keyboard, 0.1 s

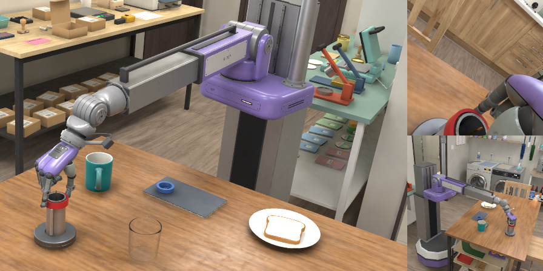R -275 749 1264, 0 100 0, -63 0 -77, 32, tips 15 11 122, 15 84 123, 7 32 70, -8 29 65, -17 31 57. Base. Camera 868, 5 39 92, 99 -12 0

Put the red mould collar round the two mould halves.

> r9 z9 thumb 0 -3 -1 index 0 4 -1 middle 0 1 6 ring 0 0 4 little -1 0 4
